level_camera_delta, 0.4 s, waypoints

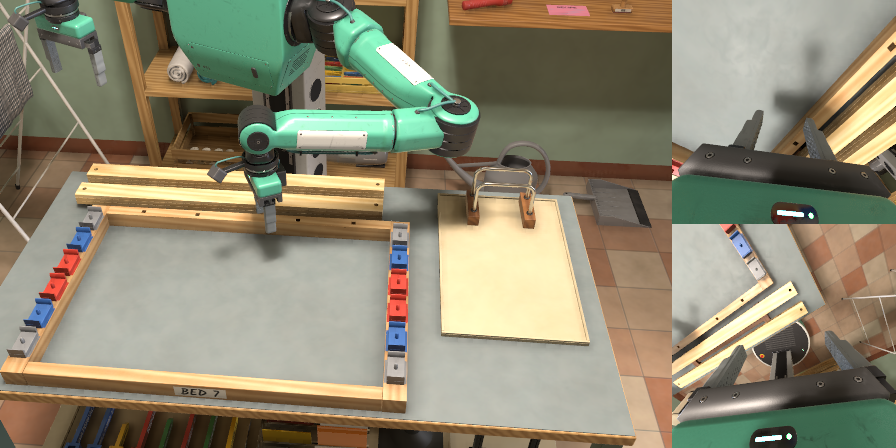R -527 691 1277, 0 100 0, -89 0 46, 110. L -146 913 1082, 0 100 -1, -36 1 93, 57. Base. Camera 1012, 0 65 76, 100 0 0

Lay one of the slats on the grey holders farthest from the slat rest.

R499500500 L406512631501550501500 B500500500
